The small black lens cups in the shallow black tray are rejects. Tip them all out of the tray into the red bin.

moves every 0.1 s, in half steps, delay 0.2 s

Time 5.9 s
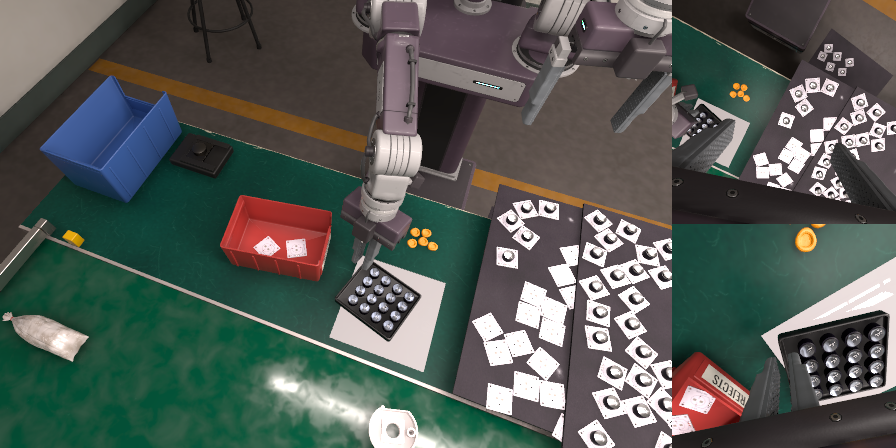C560 R514682335488597481579498439013e525599410 L581604352500600500599500490110e601561408

hold
R499500502
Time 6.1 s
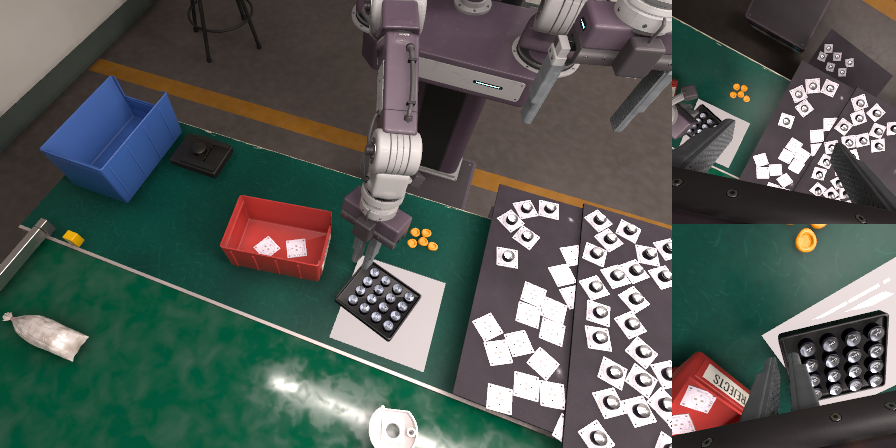C560 R514682335488597481579498439013e525599410 L581604352500600500599500490110e601561408

R499502502
R499504502
R500506500
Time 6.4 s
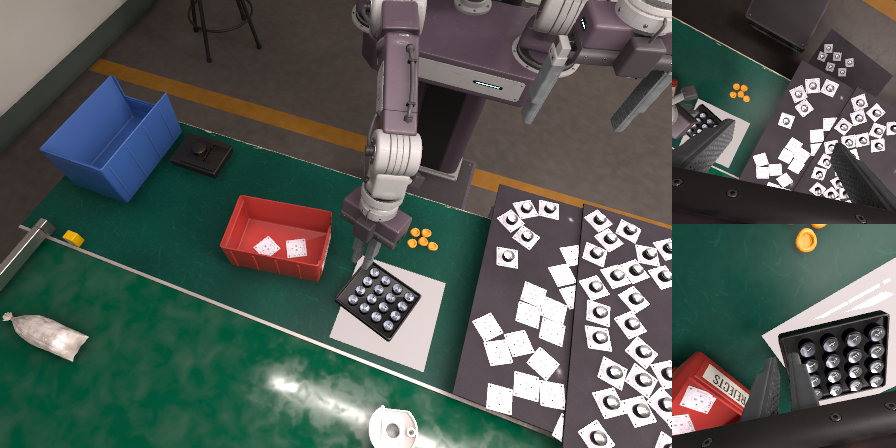C560 R514683335488597481579498439013e525599410 L581604352499600500599501490110e601561408

R500508500
R499510502
